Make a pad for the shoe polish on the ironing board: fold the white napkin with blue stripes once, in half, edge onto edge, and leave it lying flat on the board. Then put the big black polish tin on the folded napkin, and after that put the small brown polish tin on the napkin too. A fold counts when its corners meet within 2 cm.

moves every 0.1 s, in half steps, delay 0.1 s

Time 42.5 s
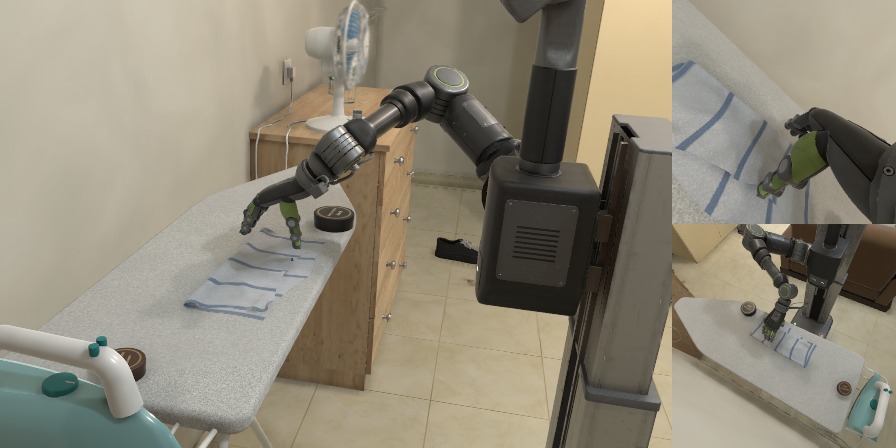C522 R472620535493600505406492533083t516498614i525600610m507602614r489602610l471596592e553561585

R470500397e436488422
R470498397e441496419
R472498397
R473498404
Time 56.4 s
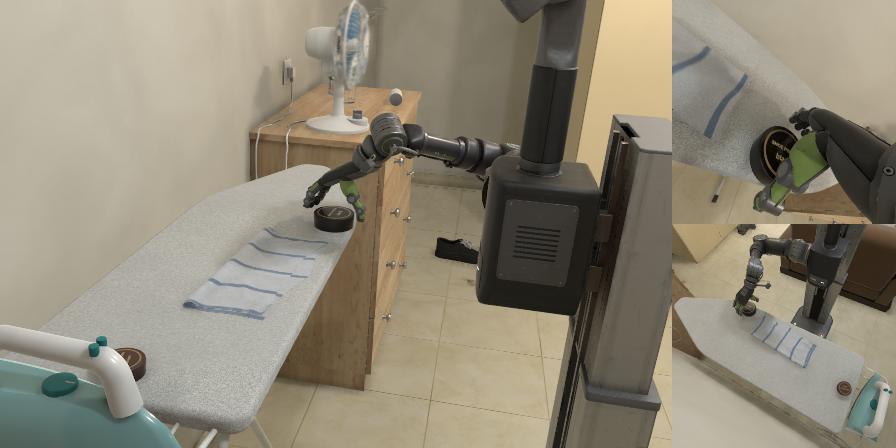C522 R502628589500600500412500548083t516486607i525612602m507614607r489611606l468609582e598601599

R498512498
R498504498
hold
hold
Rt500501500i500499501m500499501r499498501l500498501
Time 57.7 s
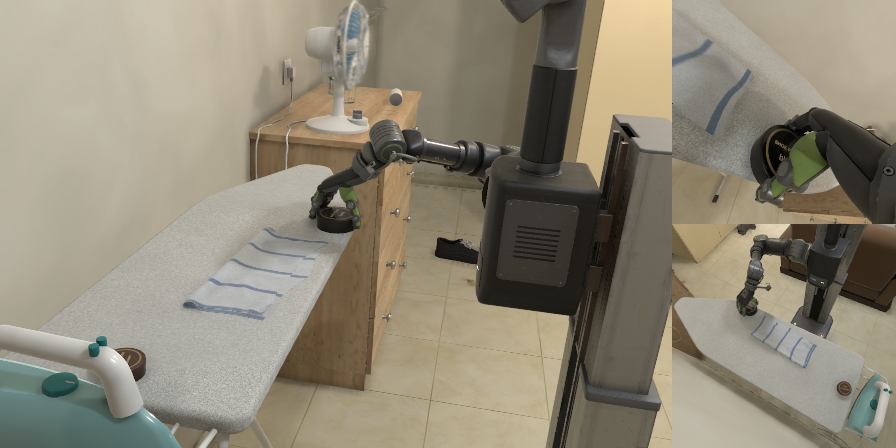C522 R502630589500600500412500548083t516493611i525597611m507598614r489597612l471593593e599601599

Rt501527502i499491502r500497501
Rt502530499i499483503m500489501l500499501
R498492500t503531499i499477503m500486500l501495503
R497480497t503533499l501492504
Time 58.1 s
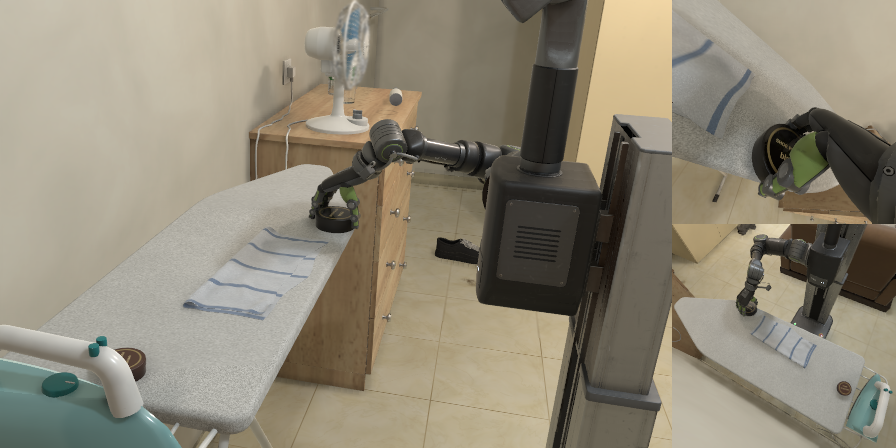C522 R502630589500600500412500548082t516499612i525597611m507597615r489595612l471594593e599601599

R495460493
R494442490i498481503
R496444491
R497460493
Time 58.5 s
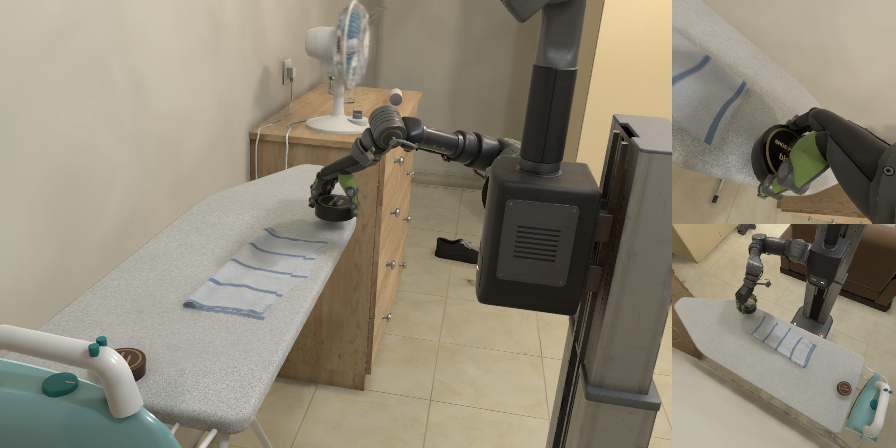C522 R501621588500600500412500548081t516498612i525595611m507595614r489594612l472587596e596598600

R499478496
hold
hold
Rt504535499m500489500r500501500
R498498498
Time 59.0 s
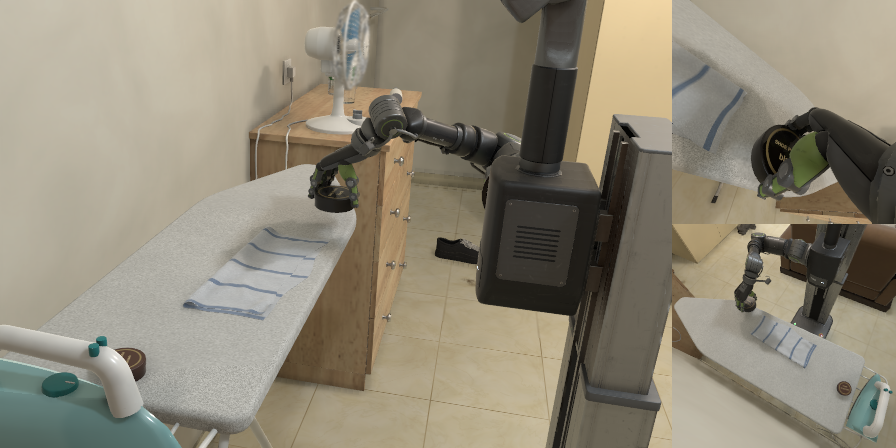C522 R501618587500600500412500548081t516498612i525596611m506595614r489594612l472587596e595596600

R494498490
R488498481
R476496462
R461494444
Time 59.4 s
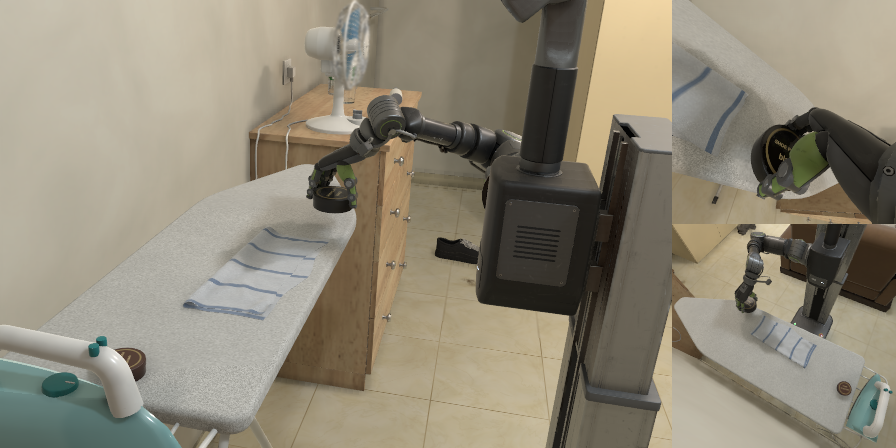C522 R500618585500600500412500548081t516497612i525596611m506595614r489595612l472587596e593593601

R449492425
R441490415
R437488408e410410471
R437488408e408426461
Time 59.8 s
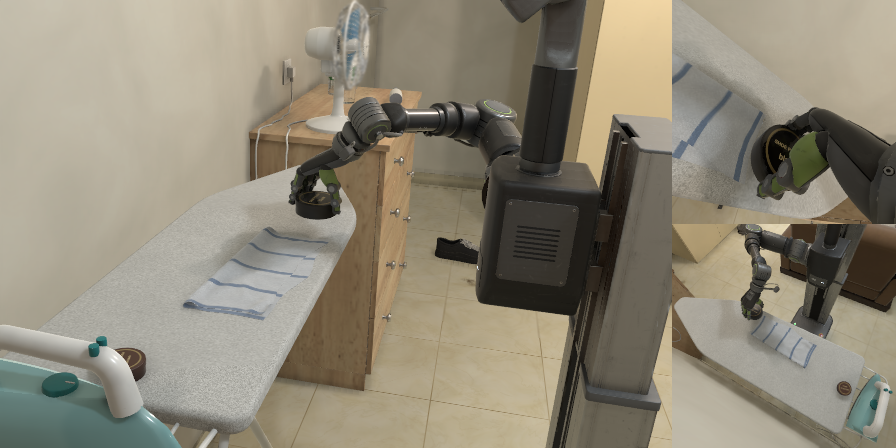C522 R490616572500600500413500549081t516497612i525596611m506595614r489595612l472587596e581576600

R439496408e410442455
R445506418
R462528440
R482552471
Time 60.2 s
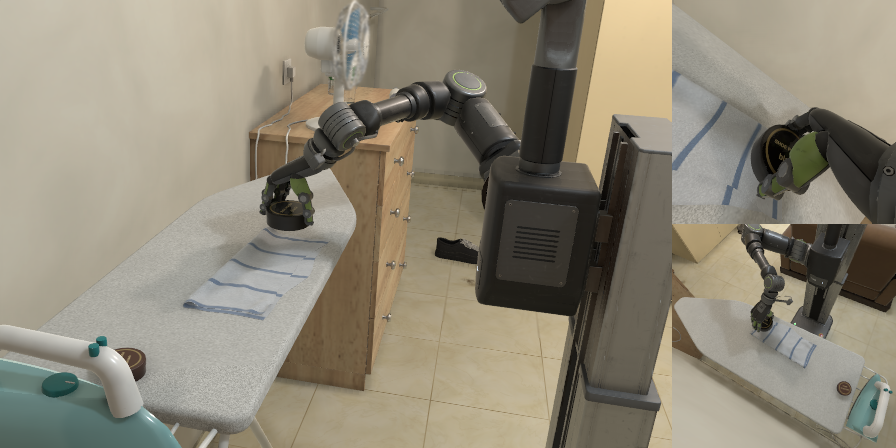C522 R477616553501600500413500549081t517497612i525596611m506595614r489595612l472587596e562563591

R496556491i498482502r500499500
R500544498
R500528498
R500522498
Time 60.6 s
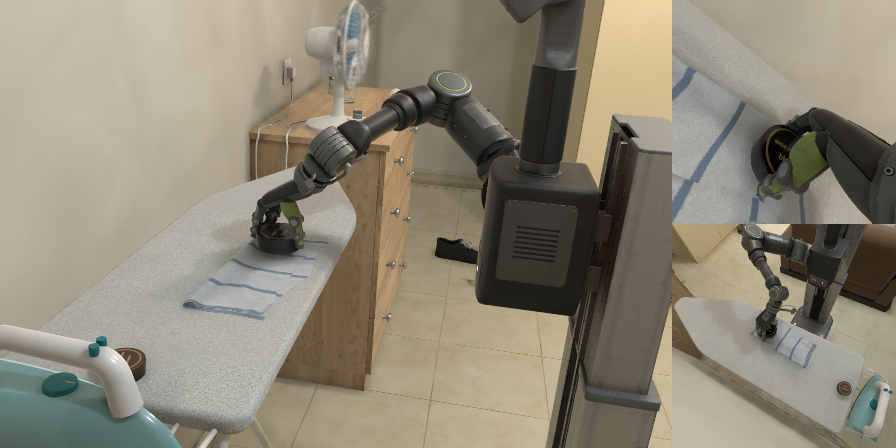C522 R475627550500600500413500548081t517497613i525594611m506595614r489593613l472587596e556564588

R500510498
R502504498t500535499i500480502m500488500
hold
hold
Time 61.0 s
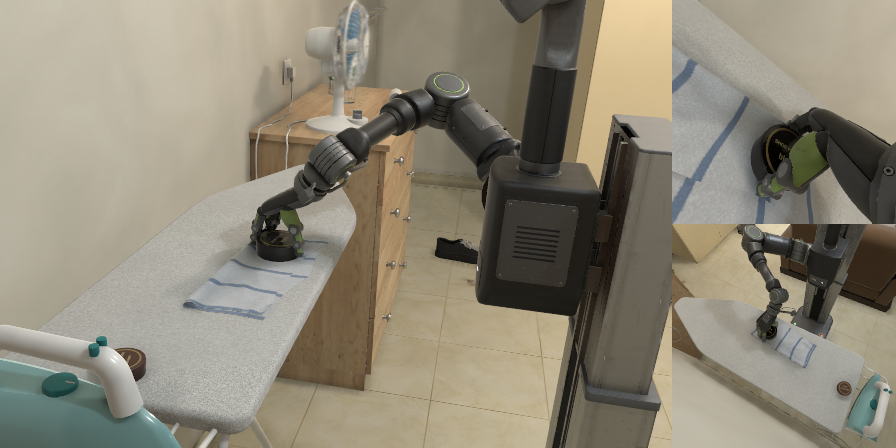C522 R475630550500600500412500548080t518497613i525594611m506595614r488593613l472587596e555564589

Rt501534499i499484502r500502499
Rt501528501i499487502m500493500r500506498l499503499
Rt500510501i499501499m500505499r500509497l498511495
Rt500496497i499512495m500511497r500516493l498514493
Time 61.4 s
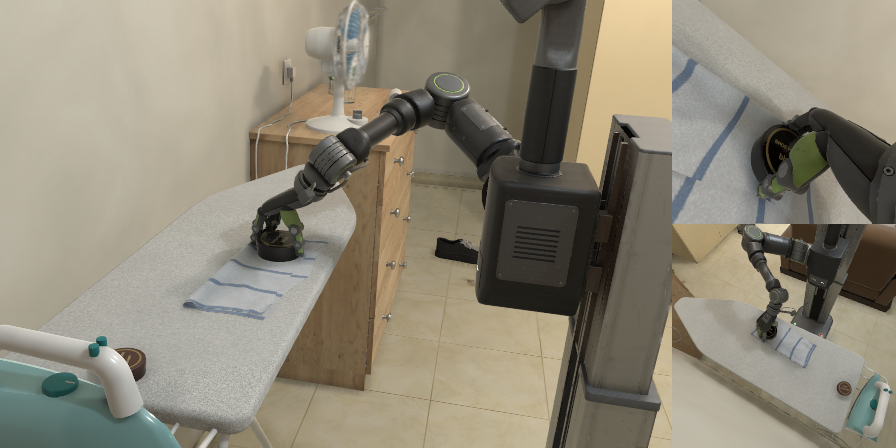C522 R475630550500600500413500548081t516497612i526594611m506595614r488595612l471588595e555565589

Rt500493497i500514494m500512497r500512495l498514491
Rt500490496i500513494m500512496r500510495
Rt500494498i500506497m500507498r500506496
Rt500498499i500501499m500503499
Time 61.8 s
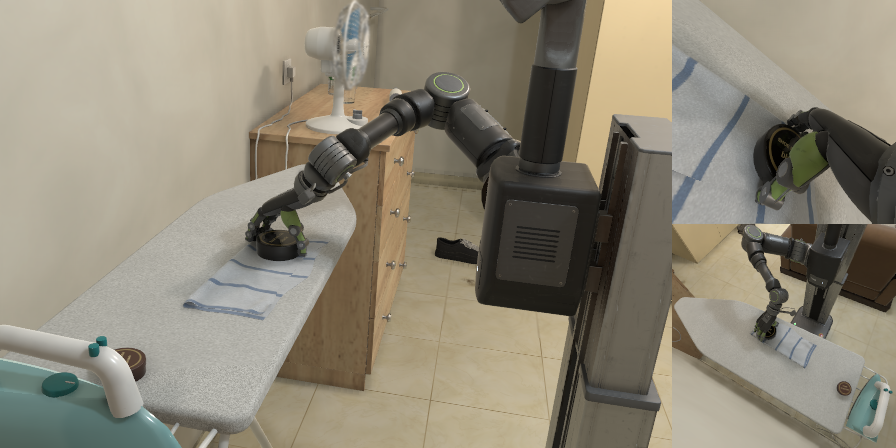C522 R475630550500600500413500548083t516490609i525609605m506609610r488605609l470602588e555565589

Rr500504497
Rr500500499e499510504
Rr500504497l500503498e498520508
Rr500504497e497526512
R500492498r500505497
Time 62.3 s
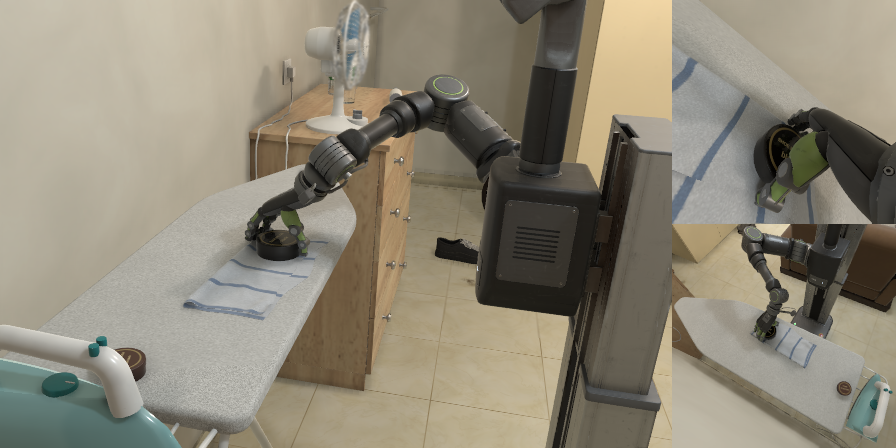C522 R475630550500600500413500548083t516490609i525609605m506610610r489605609l469603587e555567589

R500482498r500504497l500501499
R500464498r500500499
R500448498r500504497
R498440489500500502500r500504497l500502499
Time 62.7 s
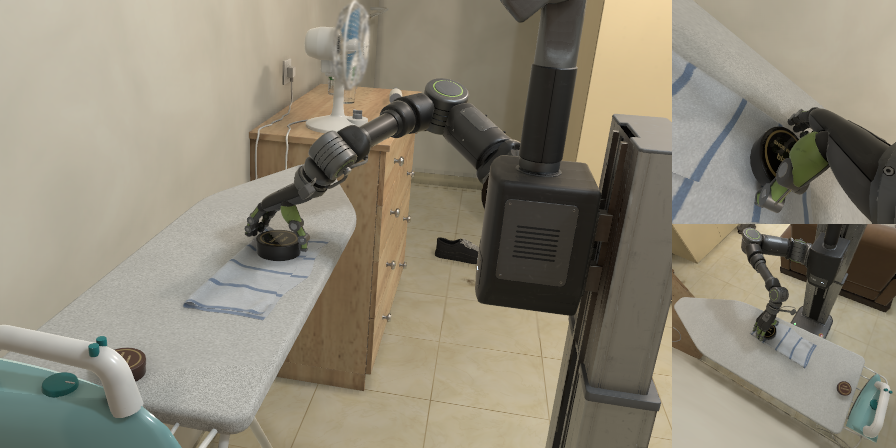C522 R475626550500600500413500548083t516490609i525609605m506610610r489606608l469604587e556567590

R493442476497500503500r500505497
R482458451493498505500r500504497l500501499e480488481
R472478426488496508500
R465496410485494511500r500500499
